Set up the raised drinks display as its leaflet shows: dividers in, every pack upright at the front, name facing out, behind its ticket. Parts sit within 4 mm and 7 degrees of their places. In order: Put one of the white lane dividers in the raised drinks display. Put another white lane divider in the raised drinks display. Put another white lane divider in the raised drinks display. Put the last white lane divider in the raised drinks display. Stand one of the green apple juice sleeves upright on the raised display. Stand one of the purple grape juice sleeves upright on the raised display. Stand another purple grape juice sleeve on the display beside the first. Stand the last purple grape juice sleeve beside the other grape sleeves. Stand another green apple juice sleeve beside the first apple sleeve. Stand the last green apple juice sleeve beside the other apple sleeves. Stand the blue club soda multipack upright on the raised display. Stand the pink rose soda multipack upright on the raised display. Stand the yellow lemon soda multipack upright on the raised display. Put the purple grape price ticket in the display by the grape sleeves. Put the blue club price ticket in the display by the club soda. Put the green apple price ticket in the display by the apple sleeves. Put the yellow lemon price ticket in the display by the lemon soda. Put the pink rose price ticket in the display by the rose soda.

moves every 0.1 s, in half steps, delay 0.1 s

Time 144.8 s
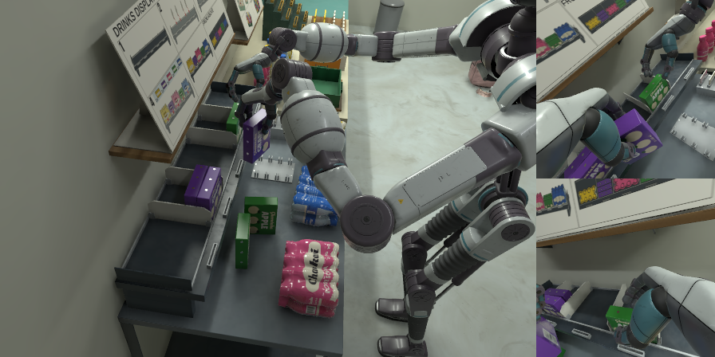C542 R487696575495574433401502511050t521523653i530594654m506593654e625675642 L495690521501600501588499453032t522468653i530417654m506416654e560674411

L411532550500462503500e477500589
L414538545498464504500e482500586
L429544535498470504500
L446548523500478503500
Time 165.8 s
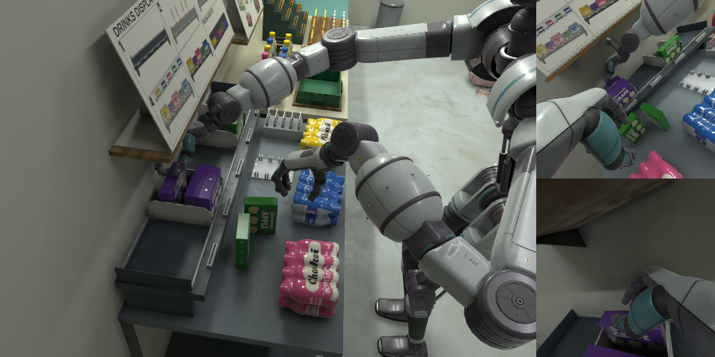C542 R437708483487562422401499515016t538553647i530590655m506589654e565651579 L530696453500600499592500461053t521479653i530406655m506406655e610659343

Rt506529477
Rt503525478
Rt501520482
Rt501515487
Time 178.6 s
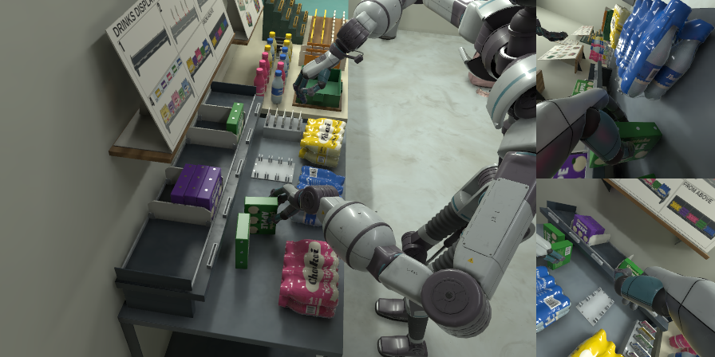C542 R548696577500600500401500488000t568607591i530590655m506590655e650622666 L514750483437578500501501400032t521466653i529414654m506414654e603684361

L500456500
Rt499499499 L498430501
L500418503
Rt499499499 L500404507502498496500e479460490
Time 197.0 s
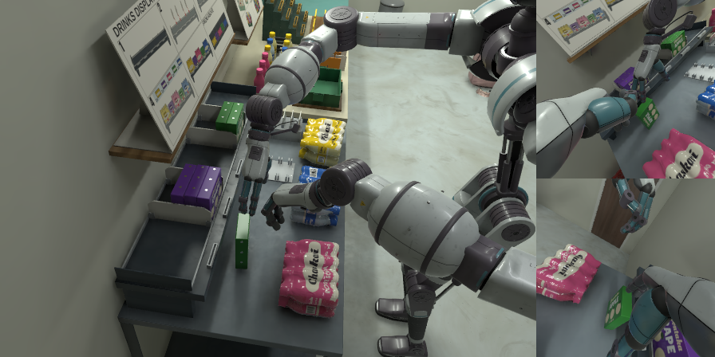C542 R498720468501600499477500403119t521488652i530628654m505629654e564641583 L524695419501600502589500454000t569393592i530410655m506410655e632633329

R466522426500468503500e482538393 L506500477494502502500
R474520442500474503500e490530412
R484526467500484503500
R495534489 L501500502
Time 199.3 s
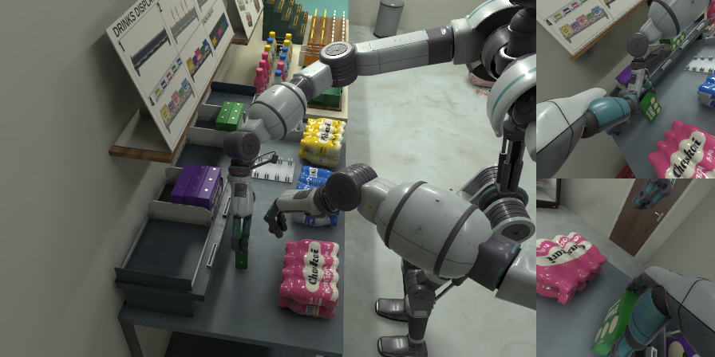C542 R491740455500600499492499400119t521487652i530628654m505629654e564657560 L525695416500600499588500453000t566394590i530410655m506410655e633629328

hold
Rt500502501
Rt501502501 Lt502500501
Rt501506502i500497501m500497501
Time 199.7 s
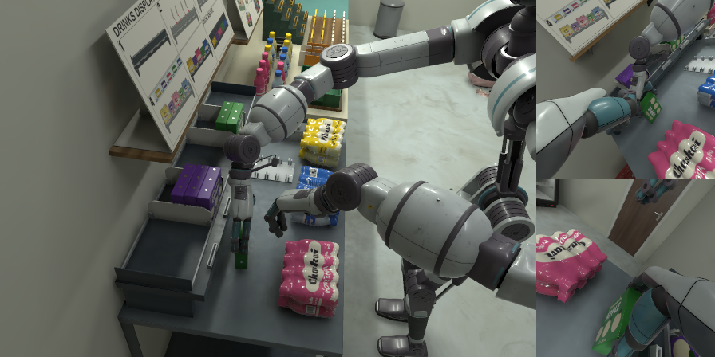C542 R491741455499600499492499400119t521485651i530629654m505629654e564657560 L525695416500600499588500453000t566394590i530410655m506410655e633630328

Rt501506502m500494501
Rt501501500 Lt501500501
Rm500495500
Rm500496500
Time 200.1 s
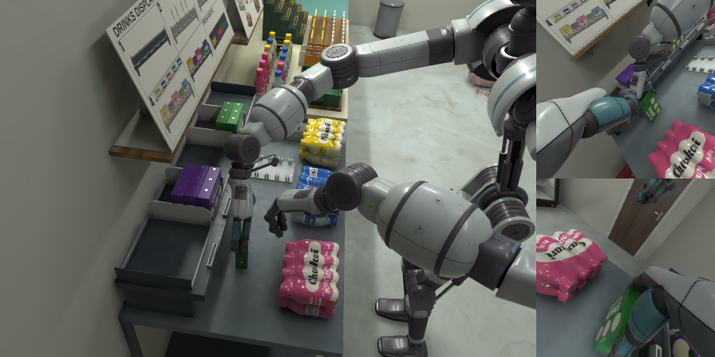C542 R491741455499600499492499400119t521482650i530628654m505623655e564657560 L525695416500600499588500453000t568394591i530410655m506410655e633630328

Rt500504502m500496500
Rm500495500
Rt500514505i500493502m500498500
Rt501527507i500483504m500494500
Rt502541507i499474504m500489500
Rt502544506i499472504m500486500
Ri499472504
R500504497m501485500
hold
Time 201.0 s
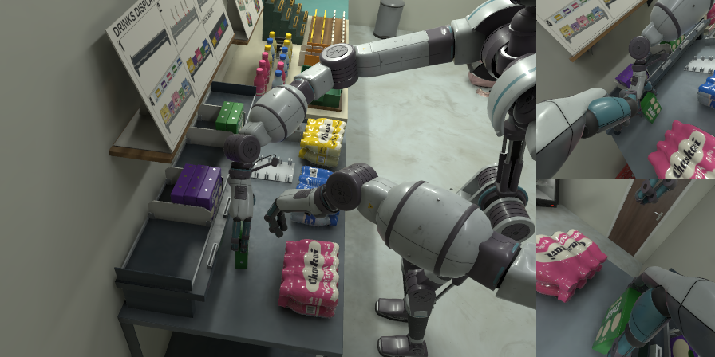C542 R491741455499600499492499400110t521491653i530623655m506620655e564657560 L525695416500600499588500453000t568394591i530410655m506410655e633630328

hold
R500484497
R500464500500498500500
R500444503500492500500
R504438509500486500500
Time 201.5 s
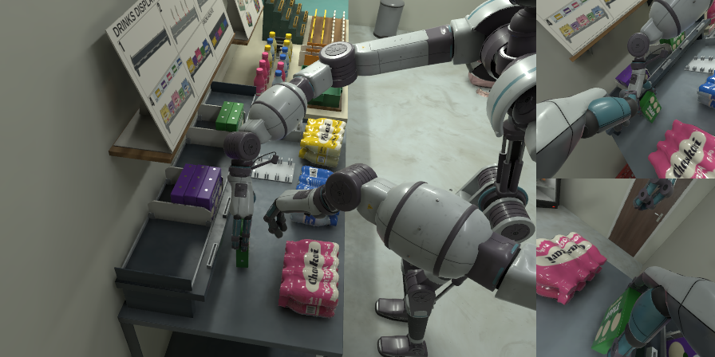C542 R491735455499600499495499400110t522492653i530624655m506620655e563654562 L525695415500600499588500453000t568394591i530410655m506410655e633629328

R511458516500476500500e496484508
R516484526500468500500e500496503
R518496529499464498500t501535504e500506500
R518494533500464497500e501506502
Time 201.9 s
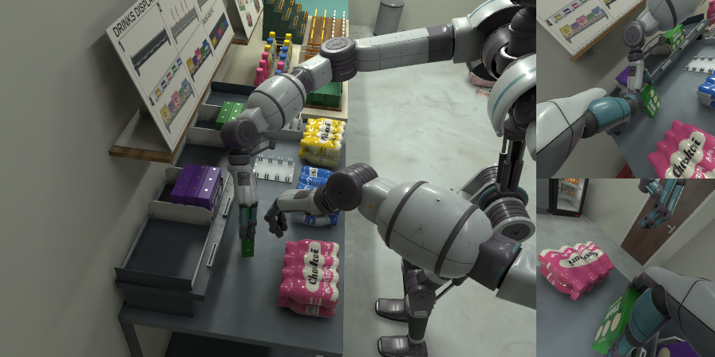C542 R494730460499600499516499401110t522492653i530624655m506620655e563653564 L525695416500600499588500453000t568394591i530410655m506410655e633629328

R524496537502462499500e501504502
R525496539502462499500e501500504
R525494539502464499500e501498504
R526498541500464497500e501500504
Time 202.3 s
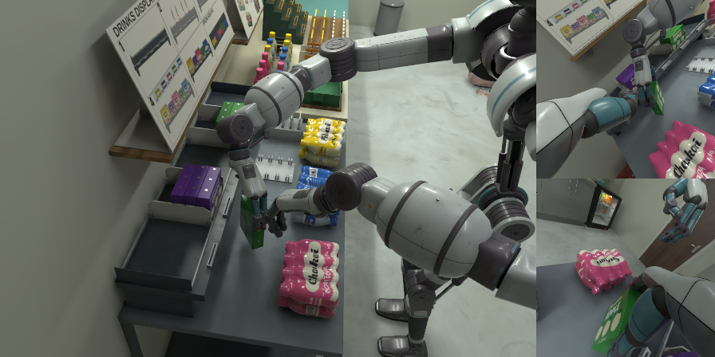C542 R499729468499600499542500409110t522491653i530624655m506620655e563654565 L525695416500600499588500453000t568394591i530410655m506410655e633629328

R523496540500462497500e500496503
R522496538502462499500e497494500
R521498534502464499500e497496495
R518496529502464499500e498494490
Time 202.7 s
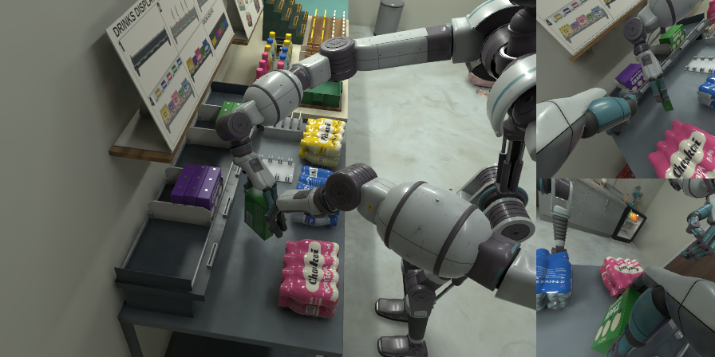C542 R504729476499600499565500424110t522491653i530624655m506620655e563653567 L525695416500600499588500453000t568394591i530410655m506410655e633629328

R516504523502468499500e496498483
R513514515502476499500e497504482
R506526508502486499500e499510481
R502530503e500514483
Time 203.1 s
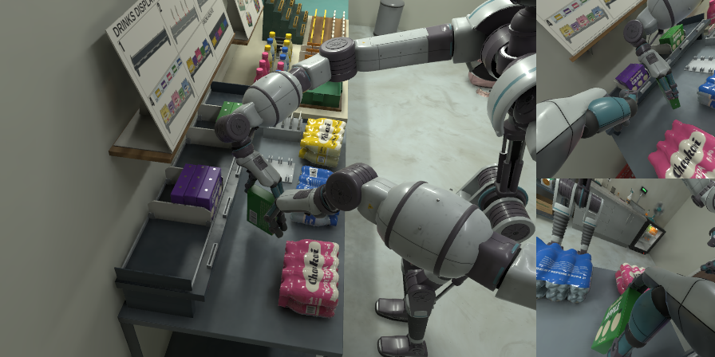C542 R506732480499600499578500437110t522491653i530624655m506620655e563654564 L525695416500600499588500453000t568394591i530410655m506410655e633630328

R502522499t500534504i499473504m499485500e500510490
Re499500496
Lt499500500
hold
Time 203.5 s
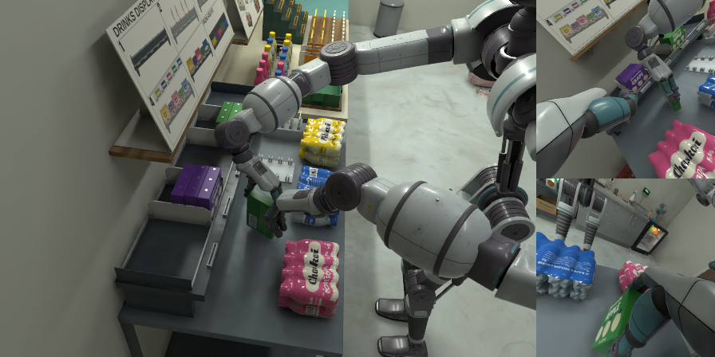C542 R506735480499600499578500438110t521491653i530624655m505619655e563655562 L525695416500600499588500453000t568394591i530410655m506410655e633629328

Lt499500499
Lt499500499
R498502501500502500500
R498514501499508498500 Lt499500499
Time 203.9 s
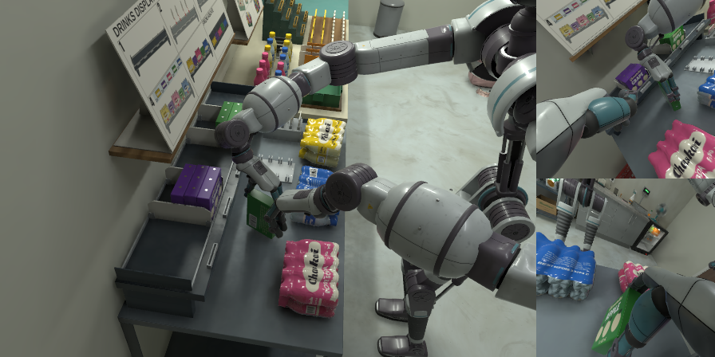C542 R506736480500600499578500437110t521491653i530624655m505619655e564656562 L525695416500600499588500453000t567394590i530410655m506410655e633630328

R500524500499510498500
R500526500 Lt499500499
R500518500
Lt501500501
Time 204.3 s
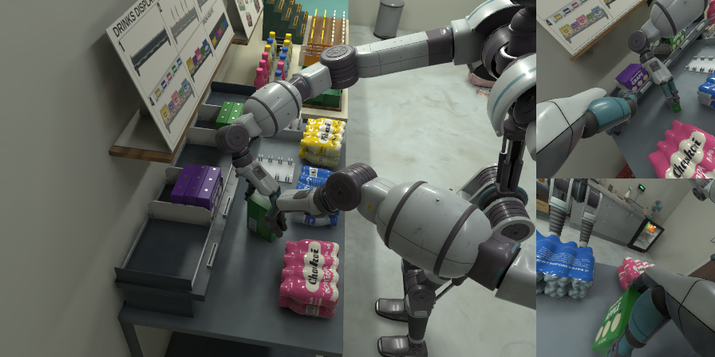C542 R506741480501600499575499434110t521491653i530624655m505619655e565659562 L525695416500600499588500453000t565394589i530410655m506410655e633630328

R500498500 Lt502500502
Rt500533504
Lt502500501
R500502500t500517503i500486503m500493500
Rt500501500i500501500m500501500
Rt500500501
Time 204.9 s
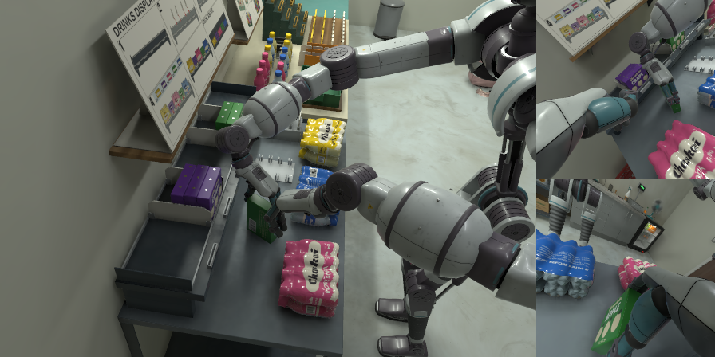C542 R506741479500600499575499434112t521489652i530625655m505619655e565659562 L525695416500600499588500453000t568394591i530410655m506410655e633630328

Rt500500501i500501500m500502500
Rt500502501
Rt501506502i500498501m500501500
Rt501504502i500497501m500505500
Rt501505502m500510500
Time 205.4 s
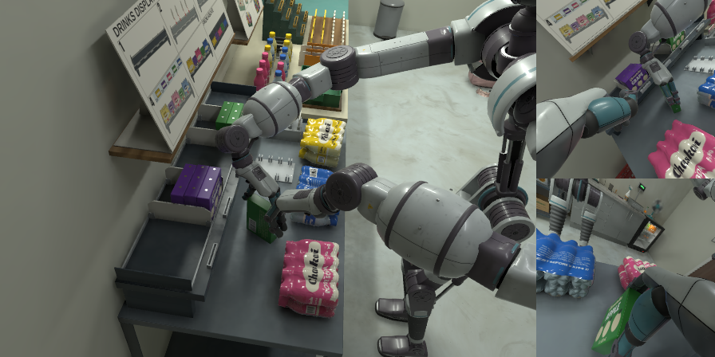C542 R506741480500600499575499434119t521482650i530631653m505621655e565659562 L525695416500600499588500453000t568394591i530410655m506410655e633630328

Rt501506502i500498501m501508499
Rt501507502
hold
Lt500499500
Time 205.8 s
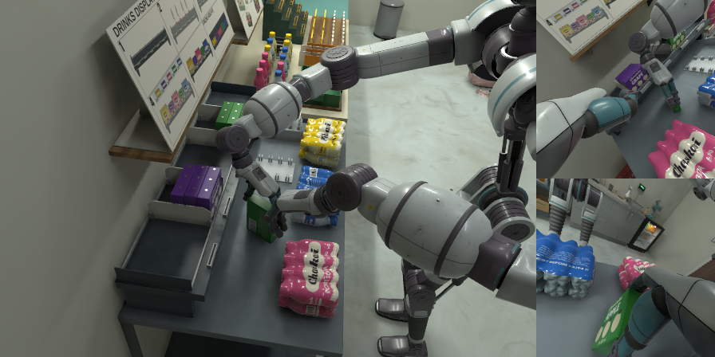C542 R506741480500600499575499434119t522487652i530630653m506630654e565659561 L525695416500600499588500453000t569394591i530410655m506410655e633630328

R500500500t501503501
hold
Rt501502501
hold
Rt501502501
hold
Ri500498501
R500492500
R500476500i499497501
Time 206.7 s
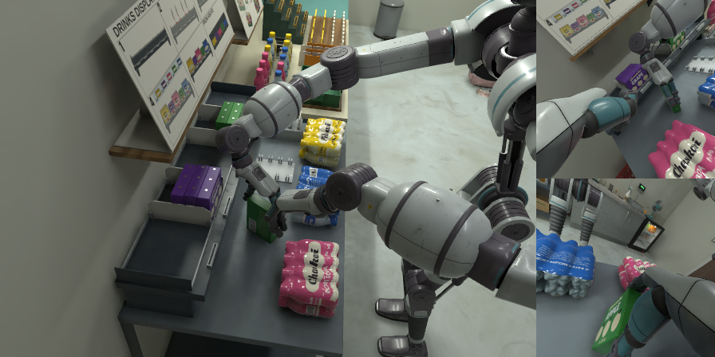C542 R506741480500600499575499434119t522485651i530631653m506630654e565659562 L525695416500600499588500453000t569393591i530410655m506410655e633630328

R500458500t500505501e491474516
R500450500
R504448499t499499500i500501500
R512444499t499496499i501502499
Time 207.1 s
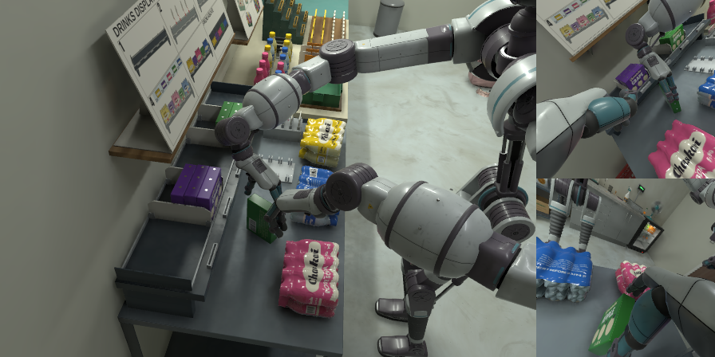C542 R506731479500600499575499434119t522490653i529628654m506630654e563654565 L525695416500600499588500453000t569393591i530410655m506410655e633630328

R522434497e496468532
R535426495e497462541 Lt499500500
R543420495i500501500e499462544
R544418494500502500500e501464540
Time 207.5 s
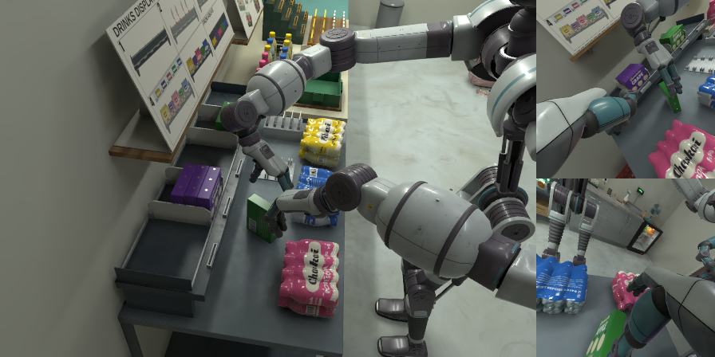C542 R513715479499600499575500434119t521486652i530630653m506630654e563646574 L525695416500600499588500453000t568393591i530410655m506410655e633629328

R541424493e501466533
R537434494e501470526
R531450495e501478519 Lt499501499
R521460495
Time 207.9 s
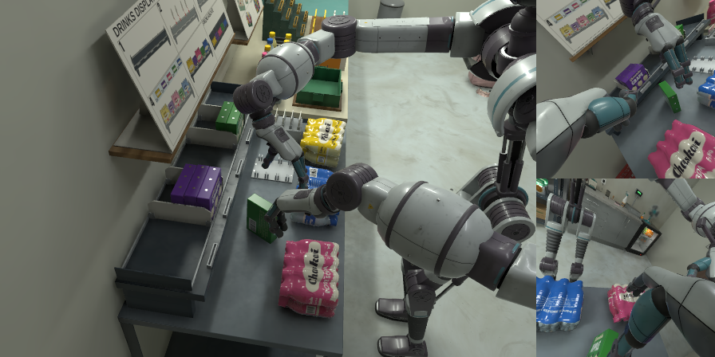C542 R521701477499600499575500433119t521486652i530630653m506630654e563639581 L525695416500600499588500453000t568393591i530410655m506410655e633630328

R512474499
R507492500 Lt499500499
Lt499500499
hold
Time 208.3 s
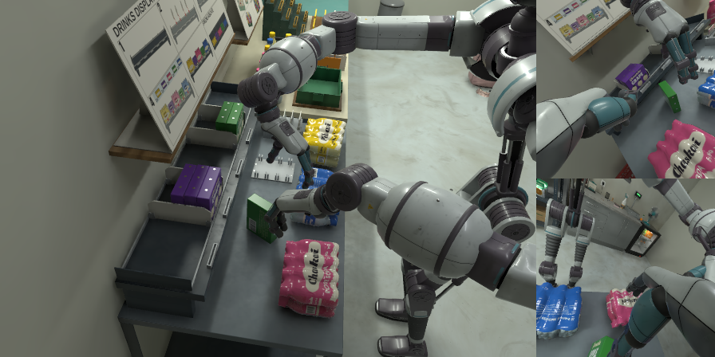C542 R523698477499600499575500433119t521486652i530630653m506630654e563638582 L525695416500600499588500453000t566393590i530410655m506410655e633630328

Lt501500501
R500500500 Lt502500502
R501502502503502500500
R502506503507504503500 Lt502500501
R506512505511504505500e500508500
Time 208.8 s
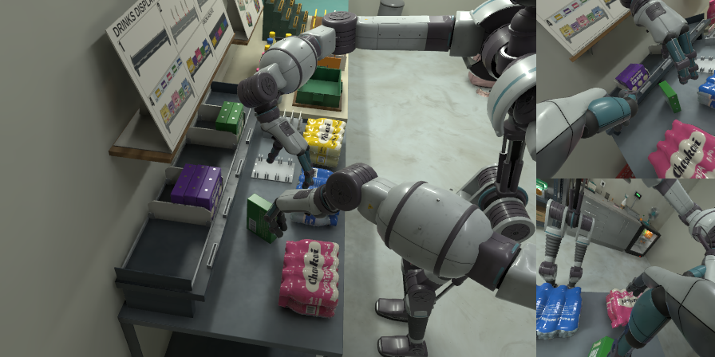C542 R523698477499600501574501433119t521486652i530630653m506630654e563638582 L525695416500600499588500453000t568393591i530410655m506410655e633630328

R509516506513506505500e503516500
R510520508517510507500e503518500
R509520509521512512500e503516500
R510524508522516514500e503520500
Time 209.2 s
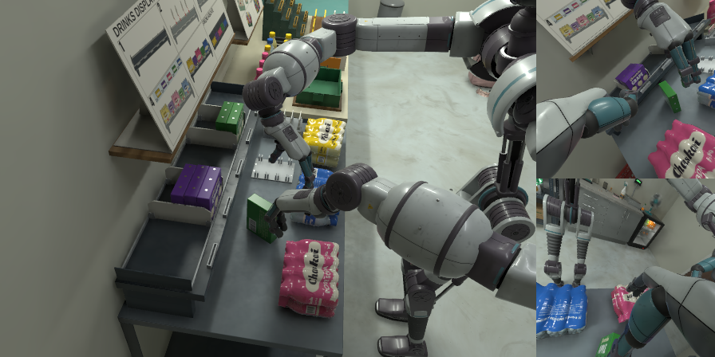C542 R525702479495599512569512429119t521486652i530630653m506630654e564641582 L525695416500600499588500453000t569393591i530410655m506410655e633629328

R507522507524520517500e504522499
R506518508524522520500e506524501
R506516505522524524500e507526503
R504514502518528529500e507528503
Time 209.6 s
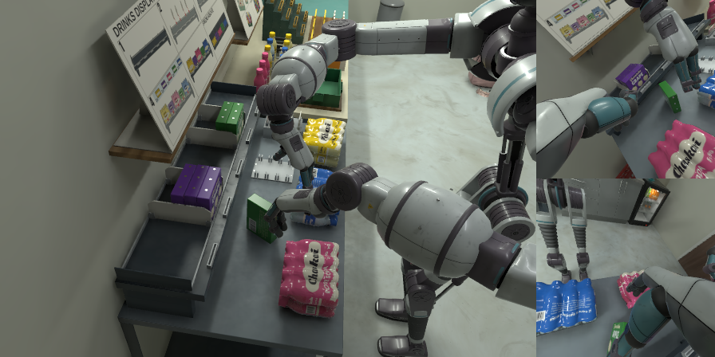C542 R526706482485594530555533424119t521486652i530630653m506630654e565647582 L525695416500600499588500453000t569393592i530410655m506410655e633630328

R500508500516532533500e508528501
R498502497511534534500e508528501
R497498492505536535500e508530501
R496490488500538539500e509530503
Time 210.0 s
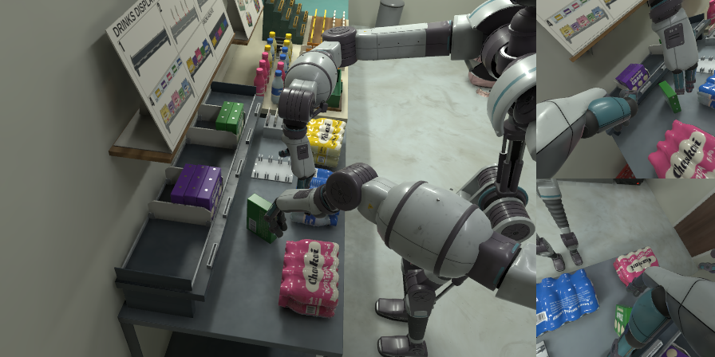C542 R525707482474585545525551418119t521486652i530630653m506630654e567653582 L525695416500600499588500453000t569394592i530410655m506410655e633630328

R495484486496540539500e511530502
R494476485490538538500e511530502
R496470483485536537500e509530503
R496466483482536537500e509528503
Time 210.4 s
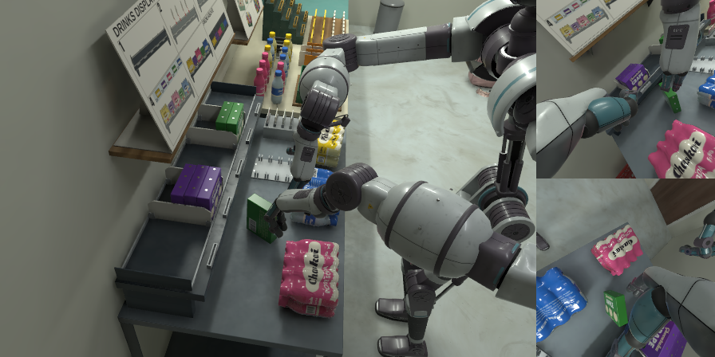C542 R523703480465579550486549414119t521486652i530630653m506630654e569659582 L525695416500600499588500453000t569394592i530410655m506410655e633630328

R496462483478534535500e508524501
R497460482477530533500e508520501
R499462484477526530500e508522501
R500462486477522526500e508518501
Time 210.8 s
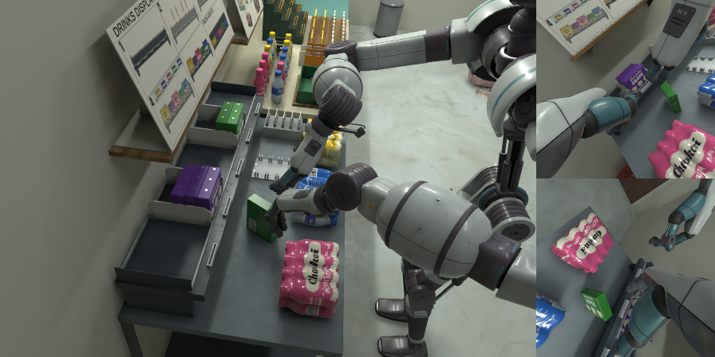C542 R522695476458578547455527415119t521486652i530630653m506630654e571664583 L525695416500600499588500453000t569394592i530410655m506410655e633629328

R502466489479518522500
R501470492482516520500 Lt499500500
R501476494486512515500
R499482496490508510500
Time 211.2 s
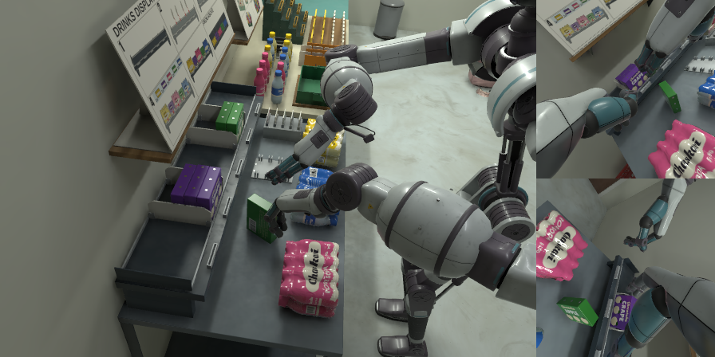C542 R522687473452578541441506420119t521486652i530630653m506630654e572667583 L525695416500600499588500453000t568394592i530410655m506410655e633630328

R500490497495504506500
R500496500498502504500
R500500500
R500502500500500500500 Lt499500499
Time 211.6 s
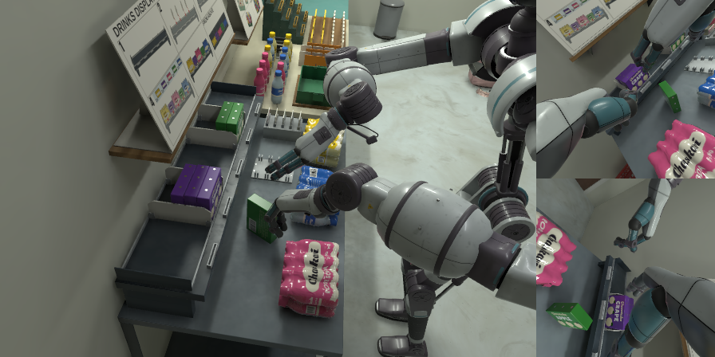C542 R522685473450578539438500422119t521486652i530630653m506630654e572668583 L525695416500600499588500453000t568394591i530410655m506410655e633629328

hold
Rt500501500i500499500m500498500
R498506501t500505501i500495501m500495500
R496514501t500508501i500492501m500492500
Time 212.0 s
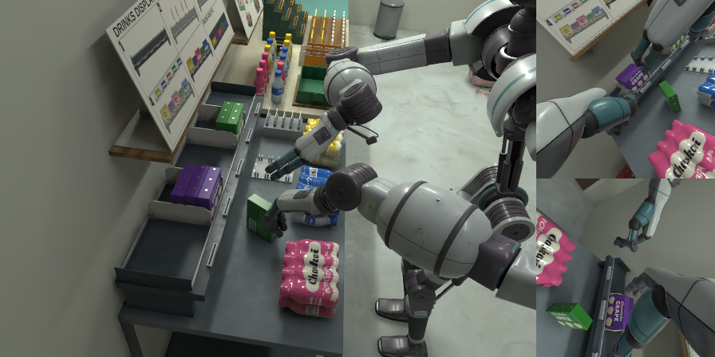C542 R522686473451578539438500422119t521488652i530628654m506628654e572668583 L525695416500600499588500453000t567394591i530410655m506410655e633629328

R496520501t500510501i500491501m500490500
R496520501t500510500i500490500m500489500 Lt499500499
R496524501t500511500i500490500m500489500
R493528500t500511500i500489500m500489500 Lt499500499
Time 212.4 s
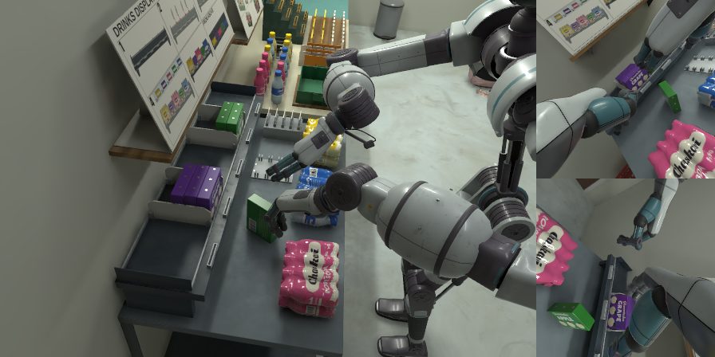C542 R521690473451578539438500422094t522501653i530615655m506615654e574670583 L525695416500600499588500453000t566394590i530410655m506410655e633629328

R491530501t500511500i500490500m500489500
R491530501t500511500i500489500m500489500e506508505 Lt501500501
R493534500t500511500i500489500m500488500e507510507 Lt502500502
R491538501t500511500i500489500m500489500e509514506
